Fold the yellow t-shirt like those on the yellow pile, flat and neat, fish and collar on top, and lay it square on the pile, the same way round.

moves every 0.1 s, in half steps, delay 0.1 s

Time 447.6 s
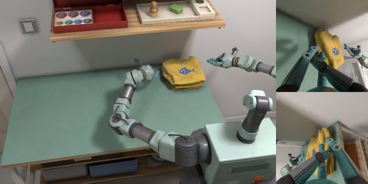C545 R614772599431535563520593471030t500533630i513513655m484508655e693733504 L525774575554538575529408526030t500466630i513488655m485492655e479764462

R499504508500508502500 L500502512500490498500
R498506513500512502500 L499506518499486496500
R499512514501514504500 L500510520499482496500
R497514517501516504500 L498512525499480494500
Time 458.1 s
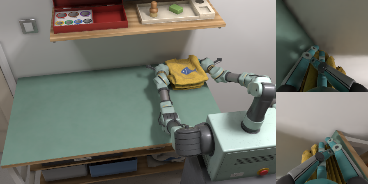C545 R598787618466522591489596473025t500533630i513513655m491503654e656746510 L537787605508523597486404524028t500466630i513488655m487493655e540780477

Rm488509501 Lm485495501
R497502494500500498500m492509500 Lm482493501
Rm492510501 Lm482492501
Rm494510502 Lm483492501
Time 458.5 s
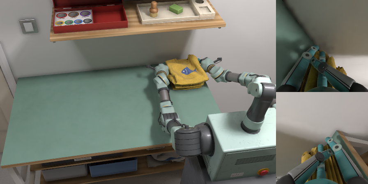C545 R598786618466522591489596473031t500533630i513513655m482505653e656745510 L537787605508523597486404524029t500466630i513488655m486493656e540780477

Lm482491500
Rm497510502 Lm481491500
Rm498510502 Lm481491500
R497504494m499510502 Lm482491501
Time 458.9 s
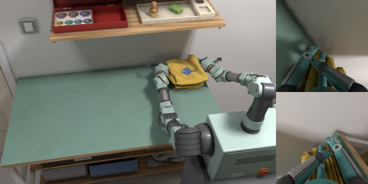C545 R598786618466522591489596473033t500533630i513513655m480507654e656745510 L536787605508523597486404524031t500466630i513488655m484492654e540780477

Rm499510502 Lm481490502
Rm499510502 Lm486493503
Rm499510502 Lm488493503
Rt500498502m500510502 Lm490496503
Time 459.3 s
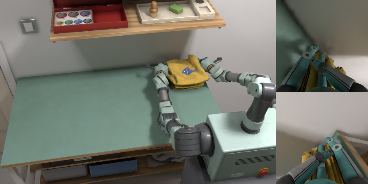C545 R598786618466522591489596473032t500534629i513513655m482508655e656745510 L536787605508523597486404524033t500466630i513488655m480489654e539779477

Lm490497502
Rm500510501 Lm490498502
Rm501510501 Lm489497502
Rt500499502m501510501 Lm489498502
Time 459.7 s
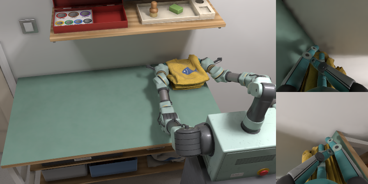C545 R598786618466522591489596473031t500533630i513513655m482508655e656745510 L537787605509523597486404524033t500466630i513488655m482489655e540780477

Rm502510501 Lm492500502
Rt500501500 Lm493501502
hold
Rm502510500 Lm493501501
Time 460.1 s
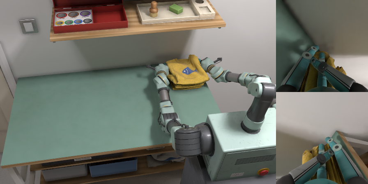C545 R598786618466522592489596473031t500534630i513513655m484508656e656746510 L537787605509523597486404524032t500466630i513488655m482490656e540780477

Lm493501501
Lm494501501
hold
Rt500499501
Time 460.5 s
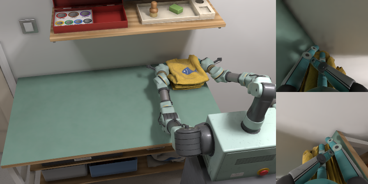C545 R598786618466522591489596473031t500534630i513513655m484508656e656746510 L537787605508523597486404524031t500466630i513488655m482492656e540780477

R499500496 L501496496m494499500
R503500495 L497496496m495499500
R508500497 L491496496m496499500
R514500498 L487494496
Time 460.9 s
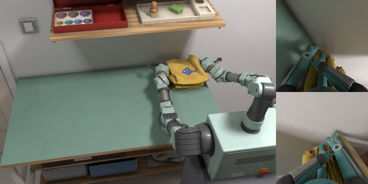C545 R598786618466522591489596473031t500534630i513513655m484509656e656746510 L537787605509523597486404524031t500466630i513488655m482493655e540780477

R518498499t500498501m502508500 L485494495498502500500
R522498498498500500500m503508500 L483492495m502500500
R526496499t500501500m505507500 L482490493m505500500
R528494499498498498500 L481488493
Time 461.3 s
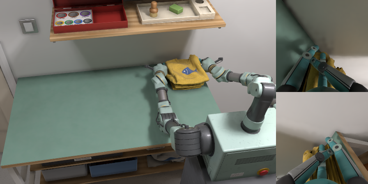C545 R600786618465522591489596473032t500532631i513513655m481510656e658745510 L534787604509524597486404525033t500466630i513488655m480492656e538780477

R528492499498498498500m506505499 L480486491498502498500
R526490497m506504499 L478486492m502501499
R526484495498496498500m501497499 L477480488498506500500
R525478491498492498500m498494500 L474478482498510502500
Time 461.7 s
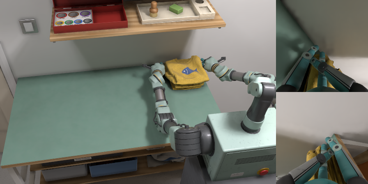C545 R604785618464523590490595471032t500534630i513513655m488515656e662744510 L531785603510525596486405527030t500466630i513488655m485492655e534779477

R525470483497488496500m497494500 L473470474497514507500
R528464477497482494500 L474466468496520509500
R527458471499478492500 L477462461496524513500
R527458467501476492500 L480458457499528514500
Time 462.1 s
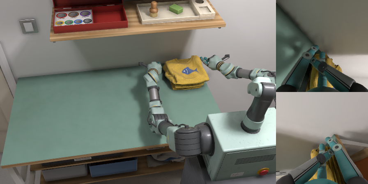C545 R609781616458526587494595469030t500534630i513513655m485508656e669739510 L527781600518528594492405530030t500466630i513488655m485492655e526779475

R520458464501476492500 L484460454499530514500
R516458465501478492500 L490462455499528514500
R510462464501480492500 L494464456498526513500
R508464464501482492500 L497468458500524512500
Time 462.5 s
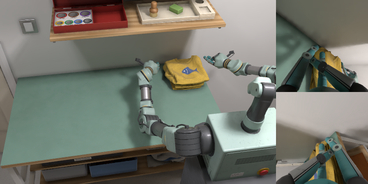C545 R612775610448528581503595469030t500534630i513513655m485508656e680733509 L524775592530531590505405531030t500466630i513488655m485492655e514777472

R505468462501482492500 L498470458500522512500
R506468464501484492500 L498472458502520512500e467490488
R506468464503486493500 L500474457502520510500e472492489
R506472464503488493500 L501476459502518510500
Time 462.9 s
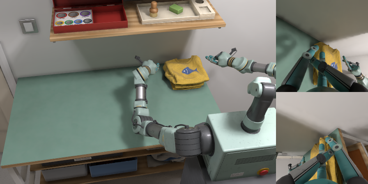C545 R613770604442531575511595470030t500534630i513513655m485508656e687727507 L524770585539533586516406529030t500466630i513488655m485492655e506775469

R506474466503488495500 L501478461502516510500
R505476469501490496500 L502480465502514510500
R505480473501490496500 L503484469501514508500
R504482477501492496500 L503484473501512506500
